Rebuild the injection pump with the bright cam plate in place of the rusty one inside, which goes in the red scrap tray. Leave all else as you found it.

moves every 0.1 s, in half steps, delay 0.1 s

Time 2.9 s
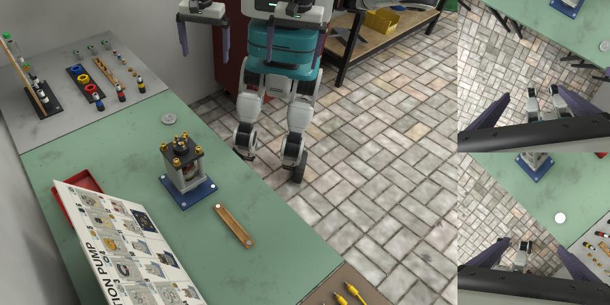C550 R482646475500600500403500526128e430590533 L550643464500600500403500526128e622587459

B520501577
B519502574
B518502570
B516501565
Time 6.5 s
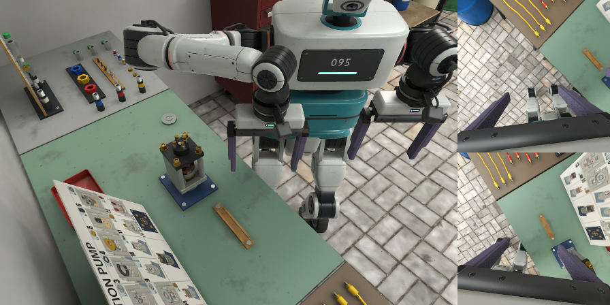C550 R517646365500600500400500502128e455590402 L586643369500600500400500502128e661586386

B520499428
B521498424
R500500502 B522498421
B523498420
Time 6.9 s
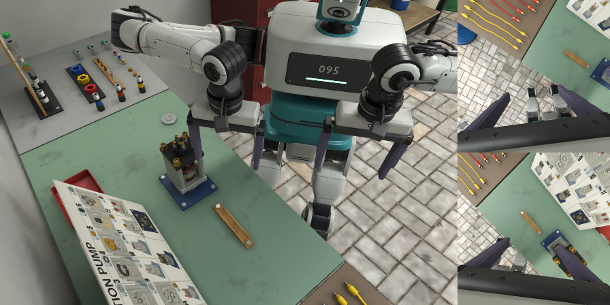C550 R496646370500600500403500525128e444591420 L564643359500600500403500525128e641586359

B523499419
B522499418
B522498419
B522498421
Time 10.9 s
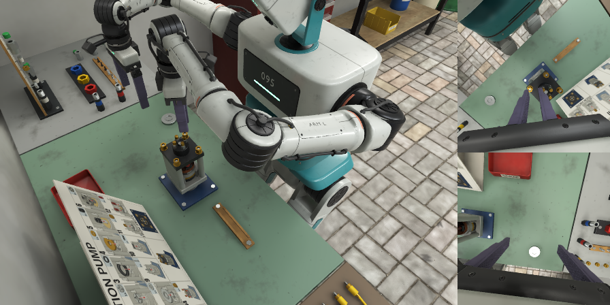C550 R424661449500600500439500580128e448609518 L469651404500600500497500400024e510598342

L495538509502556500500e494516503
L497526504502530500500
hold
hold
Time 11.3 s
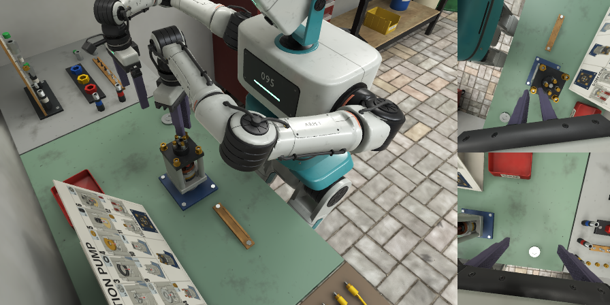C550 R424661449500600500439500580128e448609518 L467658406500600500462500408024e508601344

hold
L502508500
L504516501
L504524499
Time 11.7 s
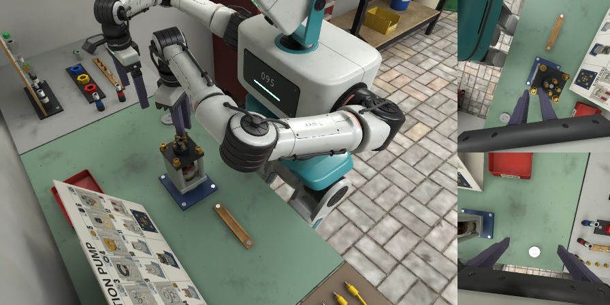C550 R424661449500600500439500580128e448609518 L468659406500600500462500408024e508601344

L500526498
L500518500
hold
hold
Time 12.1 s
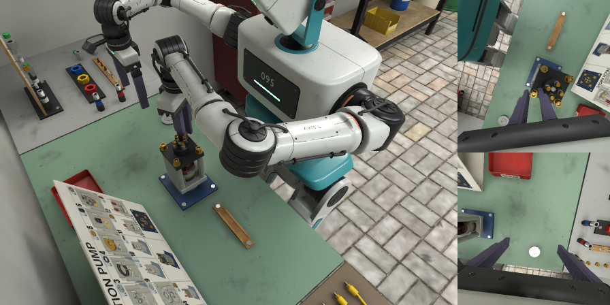C550 R424661449500600500439500580128e448609518 L468663406500600500462500408024e508604343

hold
L500500500500500500476
hold
hold
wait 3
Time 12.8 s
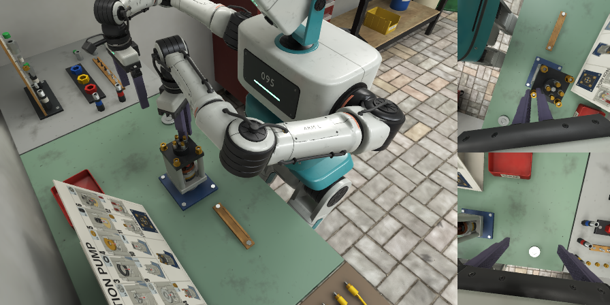C550 R424661449500600500439500580128e448609518 L468663406500600500462500408014e508604343

L500500500500474500500
L500500500500426500500e502488502
L500500500500392500500
L500500500500382500500e504480503
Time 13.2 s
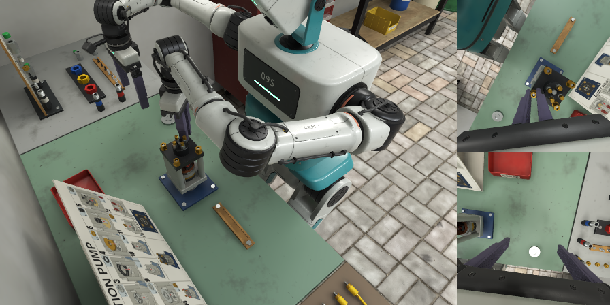C550 R424661449500600500439500580128e448609518 L468663406500600500486500401014e508603343

L500500498500380500500
L500500498500380500500
L500498498500380500500e506478501
L500498498500380500500
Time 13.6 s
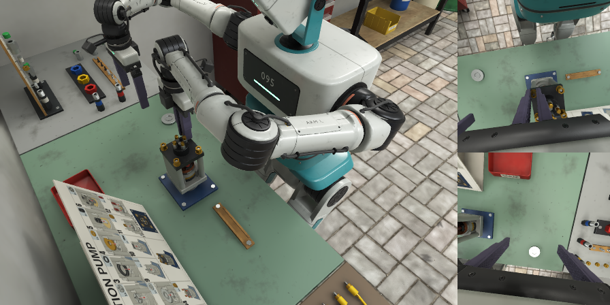C550 R424661449500600500439500580128e448609518 L468663407500600500568500427014e509599343

L501500496500380500500e508476503
L501500496500380500500
L503500496500380500500
L503500496500380500500e507472505
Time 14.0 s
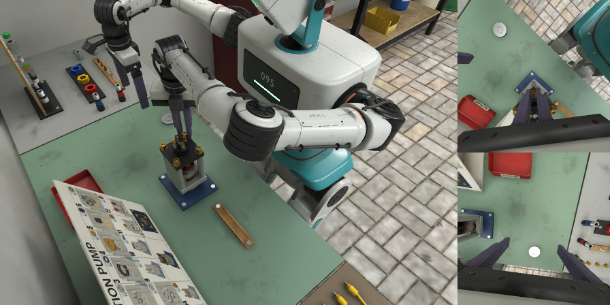C550 R424661449500600500439500580128e448609518 L468663407500600500600500508014e510594344

L503500496500380498500
L504500497500380498500e509470509
L504500497500380498500
L504500497500380498500
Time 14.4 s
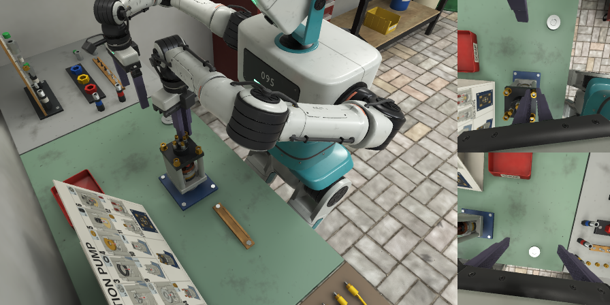C550 R424661449500600500439500580128e448608518 L467663407499600501555500583014e512588346

L506500499500380498500e512468516
L506500499500382498500
L506500499500382498500
L506500501500380498500e514466520
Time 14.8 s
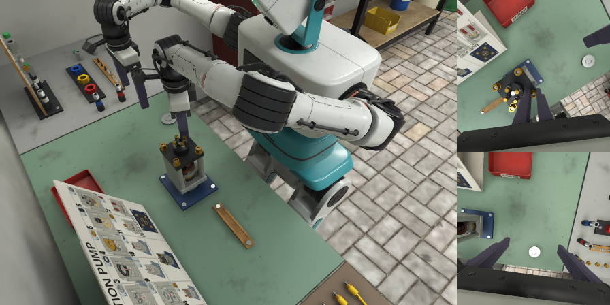C550 R424661449500600500439500580128e448609518 L467663406499600500469500595014e514582348

L506500501500380498500
L506500501500380498500e517466526
L504498503502382498500
L504498503502382498500e518466531
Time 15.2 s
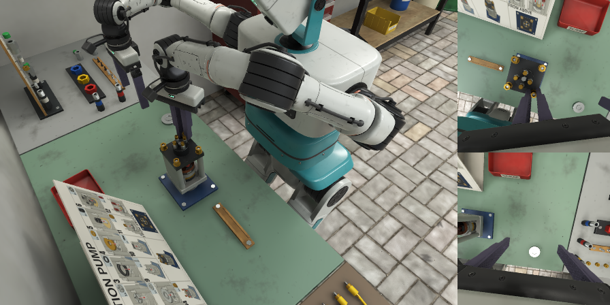C550 R424661449500600500439500580128e448609518 L468663406500600500406500535014e517575353

L504498503500408500500
L502500502500454500500
hold
hold
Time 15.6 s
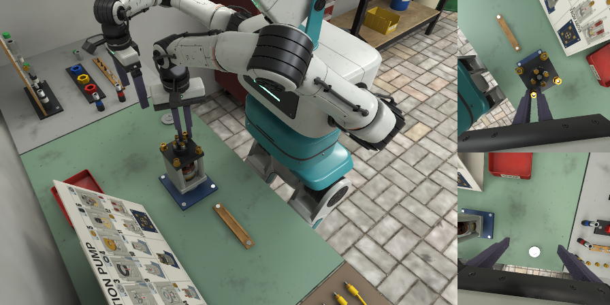C550 R424660449500600500439500580128e448609518 L468663406500600500404500472014e520570358

L502500502500502500510
L502500502500502500509
hold
hold
L500500500500508500500
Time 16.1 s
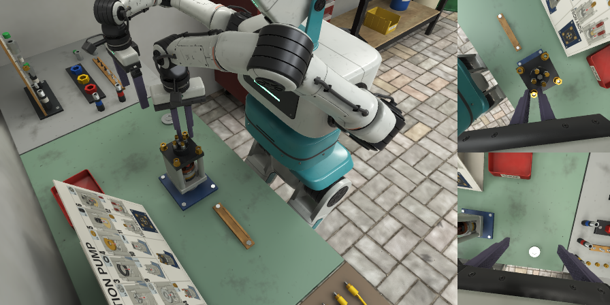C550 R424661449500600500439500580128e448609518 L468663406500600500404500472023e520570358

L500500500500548500500
L500500500500592500500
L500500498500612500500e484530472
L498500498500616500500
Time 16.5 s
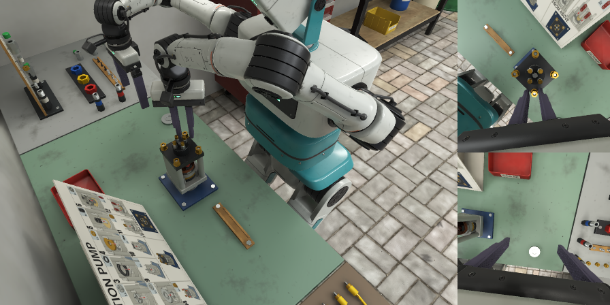C550 R424661449500600500439500580128e448609518 L468663406500600500400500507023e518573355

L500500500500616500500e485530478
L500500500500616500500
L500500500500616500500
L500500500500616500500e490530485
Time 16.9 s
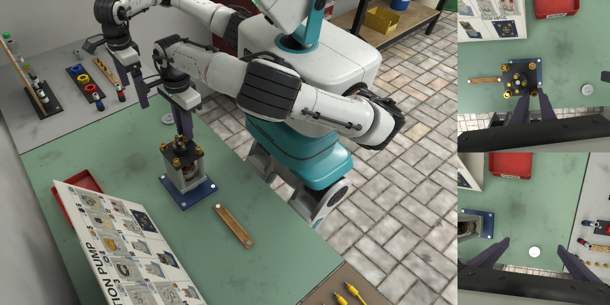C550 R424660449500600500439500580128e448608518 L468663406500600500441500581023e515580350

L500500500500616500500
L500500500500616500500e489528489
L500500500500614500500
L500500500500616502500e491524493
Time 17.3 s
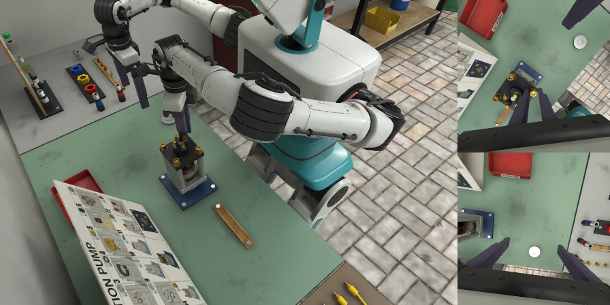C550 R424660449500600500439500580128e448609518 L468663406500600501524499597023e513587346

L500500500500616502500
L500500500498616500500
L500502500498616500500e492522497
L500502500500616500500
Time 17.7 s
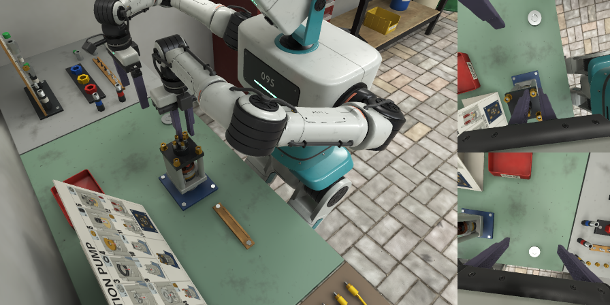C550 R424661449500600500439500580128e448609518 L468663406500600500590500544023e511593344

L500500500500616500500e495520495
L500500500500616500500
L500500500500616500500e497518496
L500500500500616500500
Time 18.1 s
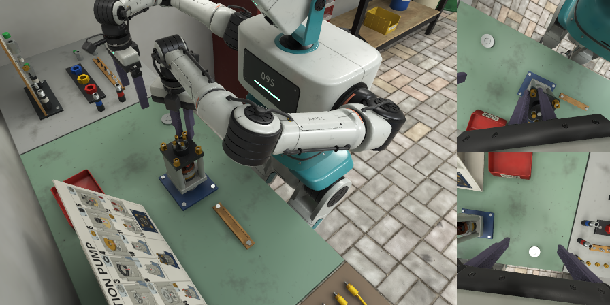C550 R424660449500600500439500580128e448609518 L468663406500600500592500460023e509597344

L500500500500616500500
L500500500500616500500e496514499
L500500500500616500500
L500500500500608502500
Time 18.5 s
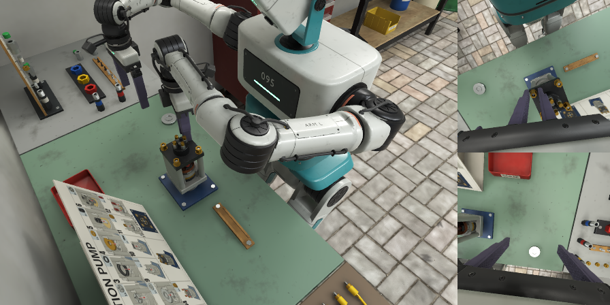C550 R424660449500600500439500580128e448609518 L468663406500600500528500404023e508601343

L500500500500568500500
L498500500500524500500
hold
hold
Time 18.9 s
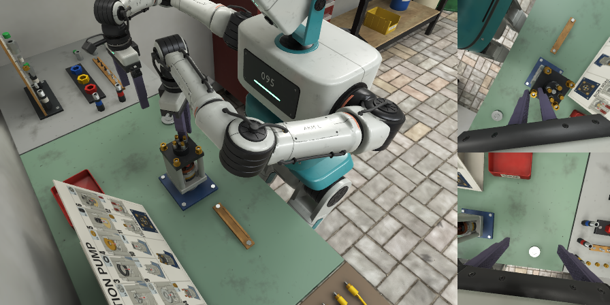C550 R424661449500600500439500580128e448609518 L468663406500600500476500403023e508604343

L502500500500500500477
hold
hold
hold
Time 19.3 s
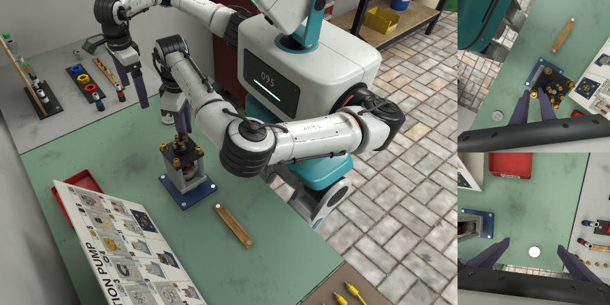C550 R424661449500600500439500580128e448609518 L468663406500600500476500403023e508604343

hold
hold
L500500500500492500500
L500500500500452500500e502488502
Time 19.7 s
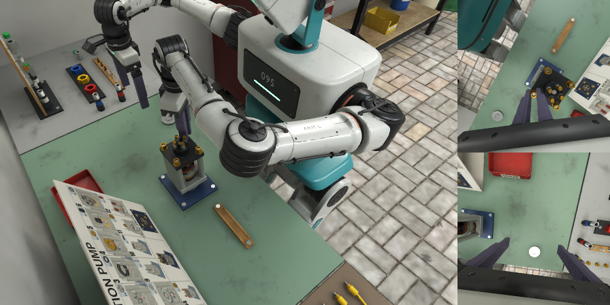C550 R424661449500600500439500580128e448609518 L468663406500600500477500403014e508604343

L500500500500408500500
L500500500500388500500e504484501
L498500498500384500500
L500500498500384500500e506478501
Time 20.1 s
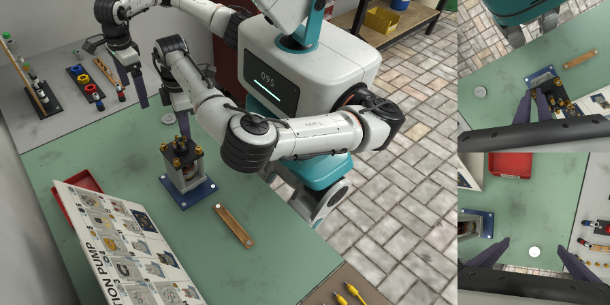C550 R424661449500600500439500580128e448609518 L468663406500600500543500410014e508601343

L500500498500384500500
L501500496500382500500
L501500496500382500500e508478499
L501500496500384500500
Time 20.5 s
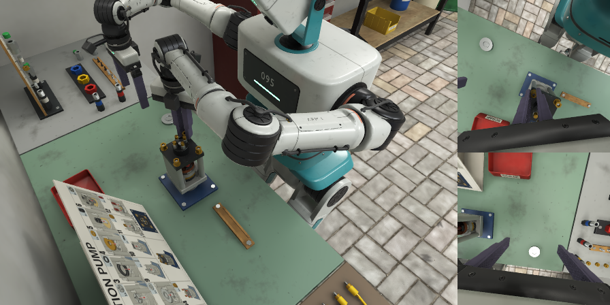C550 R424661449500600500439500580128e448609518 L468663407500600500597500475014e509597344

L503500496500384500500e508474503
L503500496500384500500
L503500496500384498500e507474509
L504500497498384498500
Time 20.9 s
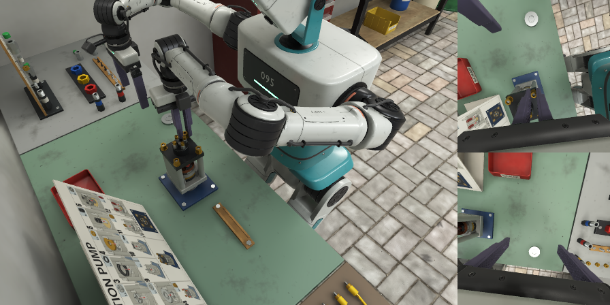C550 R424661449500600500439500580128e448608518 L467663407499600501582500558014e511592344

L504500497498384498500
L504500497500384498500e511470509
L506500497500384498500
L506500499500384498500
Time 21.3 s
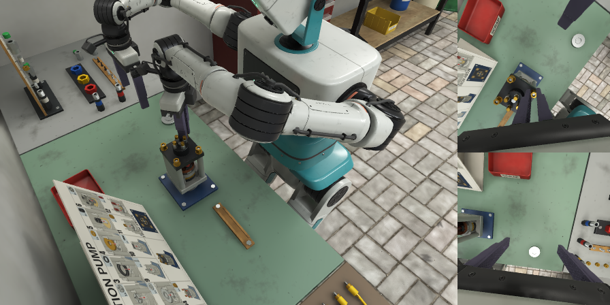C550 R424661449500600500439500580128e448609518 L467663406499600500508500600014e513586346

L506500499500384498500e512468518
L506500501500384498500
L506500501500384498500
L506500501500386498500e515468522
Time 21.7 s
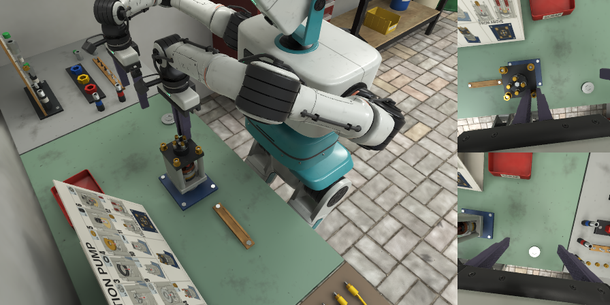C550 R424661449500600500439500580128e448609518 L467663406499600500428500570014e515579350

L506500503500386498500
L504500503500384498500e516466528
L504500503502392500500
L504500503500432500500
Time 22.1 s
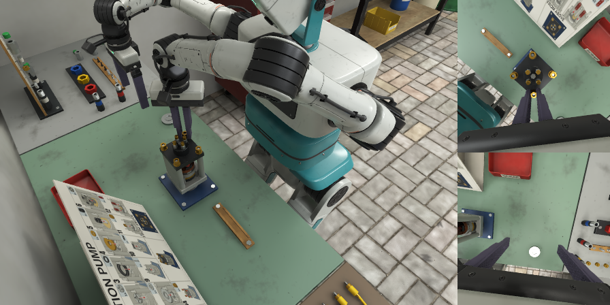C550 R424660448500600500439500580128e448609518 L468663406500600500400500491014e518573355

L502500502500476500500
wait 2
L502500502500500500510
L502500502500500500509
hold
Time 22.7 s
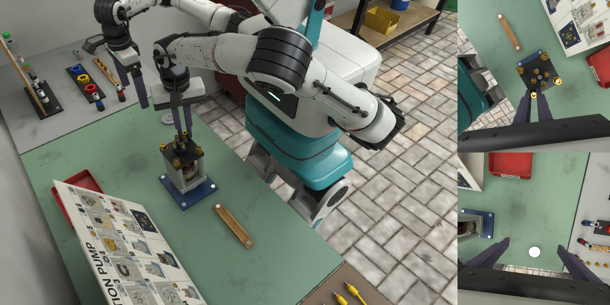C550 R424661449500600500439500580128e448608518 L468663406500600500404500471014e520570357

hold
hold
L500500500500502500500
L500500500500528500500
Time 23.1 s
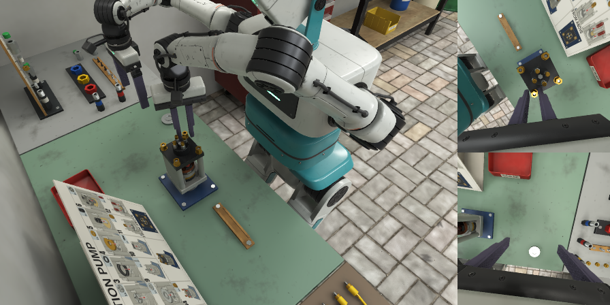C550 R424661449500600500439500580128e448608518 L468663406500600500404500471023e520570358

L500500500500572500500e490520481
L500500500500604500500
L498500498500614500500e485530474
L498500498500616500500
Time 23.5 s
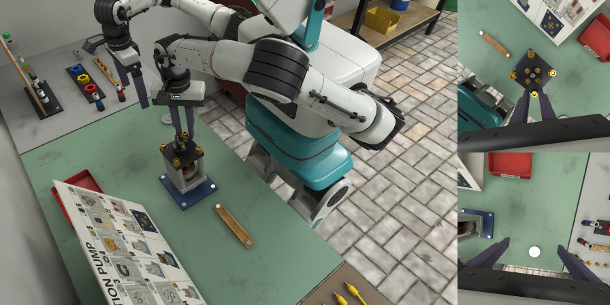C550 R424661449500600500439500580128e448609518 L468663406500600500401500517023e518574354

L500500500500616500500
L500500500500616500500e486530482
L500500500500616500500
L500500500498616500500
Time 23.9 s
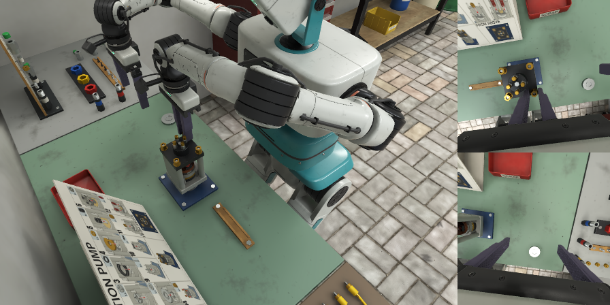C550 R424660449500600500439500580128e448608518 L468663406500600500450500586023e515581349

L500500500498616500500e489528491
L500500500500616500500
L500500500500616500500e491526491
L500502500500616500500
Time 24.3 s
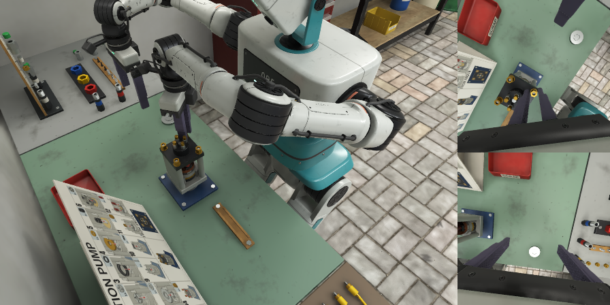C550 R424661449500600500439500580128e448609518 L468662406500600500534500594023e512588346

L500500502500616500500e493522495
L500500500500616500500
L500500500500616500500
L500500500500616500500e494520497
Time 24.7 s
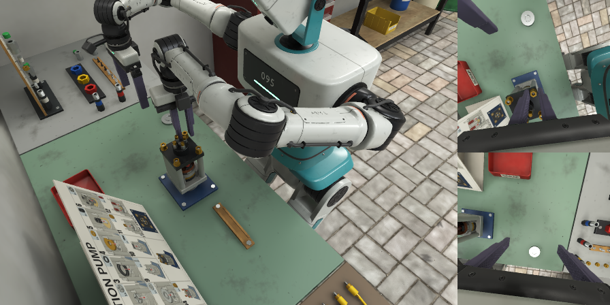C550 R424661449500600500439500580128e448609518 L468662406500600500594500534023e511593344

L500500500500616502500
L502500500500616502500
L500500500500616500500e494518499
L500500500500616500500
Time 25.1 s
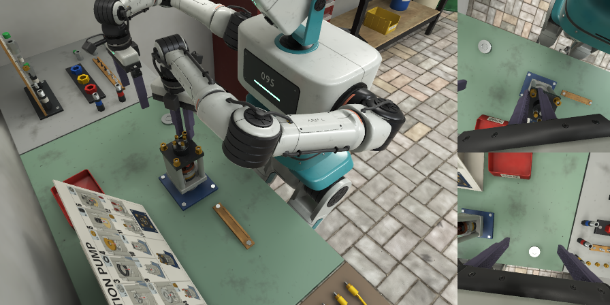C550 R424661449500600500439500580128e448609518 L468662406500600500587500450023e509598343

L500500500500616500500
L500502500500616500500e496514501
L498502500500616500500
L500500500500590502500
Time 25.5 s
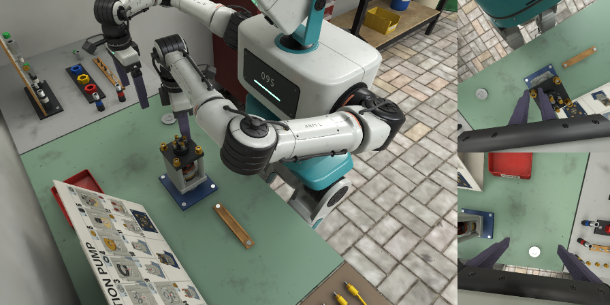C550 R424661449500600500439500580128e448609518 L468663406500600500518500402023e508602343

L500500500500544502500
L500500500
hold
hold
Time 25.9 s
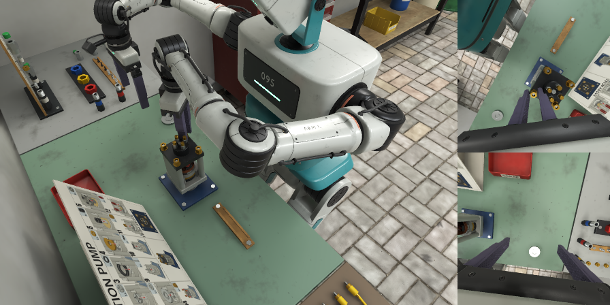C550 R424660449500600500439500580128e448609518 L468663406500600500476500403023e508604343

L500500500500500500477
hold
hold
hold
hold
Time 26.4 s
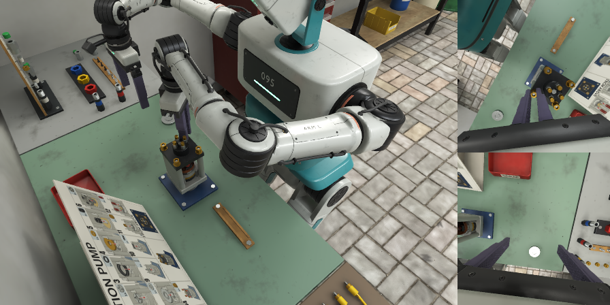C550 R424661449500600500439500580128e448609518 L468663406500600500476500403014e508604343

hold
L500500500500474500500
L500500500500428500500e504486499
L500500500500394500500
L500500498500384500500
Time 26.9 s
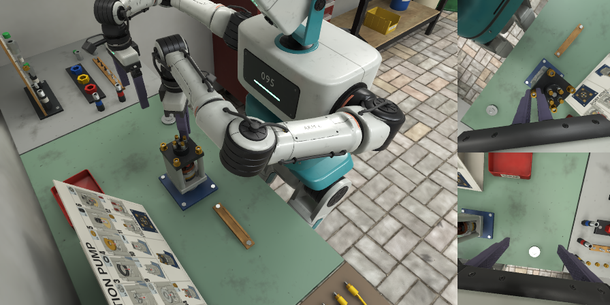C550 R424660449500600500439500580128e448609518 L468663406500600500501500400014e508602343

L500500498500384500500e506480501
L500500498500384500500
L500500498500384500500
L500500498500384500500e506478501
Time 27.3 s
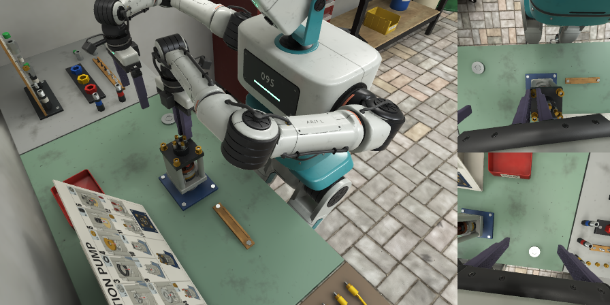C550 R424661449500600500439500580128e448609518 L468663407500600500577500436014e509599344

L503500496500384500500
L503500496500384500500e508476501
L503500496500384500500
L503500496500384500500e509474505
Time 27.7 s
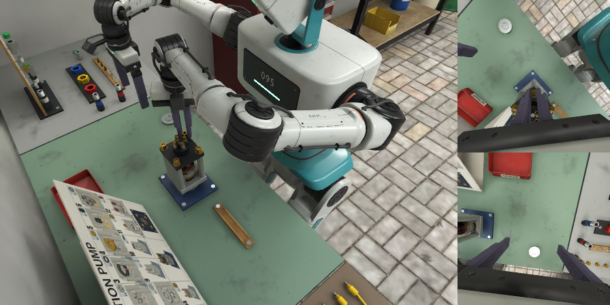C550 R424661449500600500439500580128e448608518 L468663407500600500598500518014e510594344

L503500496500384500500
L504500497500384498500e509472507
L504500497500384498500
L504500499500384500500
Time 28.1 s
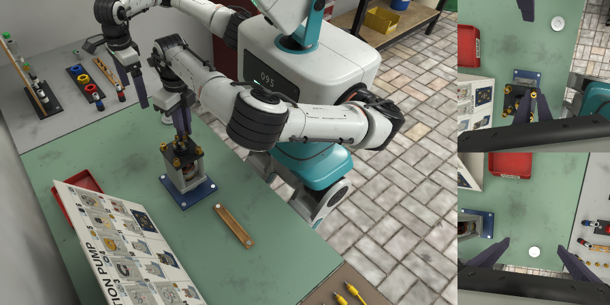C550 R424661449500600500439501580128e448609518 L467662406500600500550500587014e512589346

L504500499500384500500e511470511
L504500499500384498500
L504500499500384498500e514466518
L504500501500384500500
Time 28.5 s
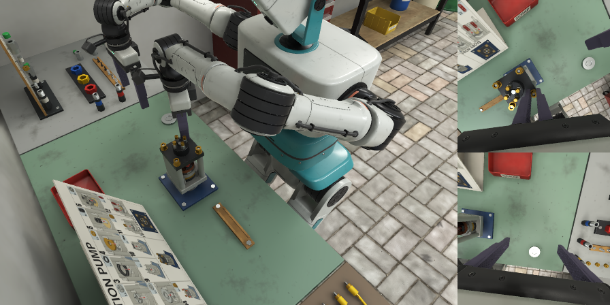C550 R424661449500600500439500580128e448608518 L467662406500600500465500594014e514583348

L504500501500384500500
L504500501500384498500e515468522
L504500501500384498500
L504500501500384500500
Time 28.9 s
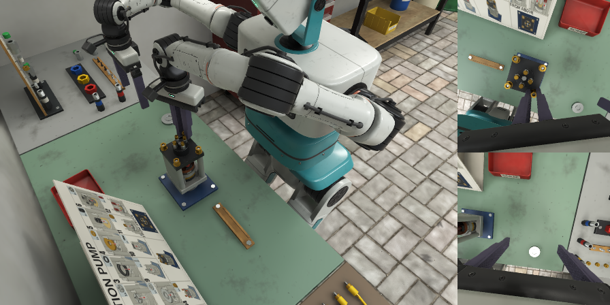C550 R424661449500600500439500580128e448609518 L468662406500600500406500533014e517576353

L504500501500410500500e513472524
L502500502500456500500
hold
hold
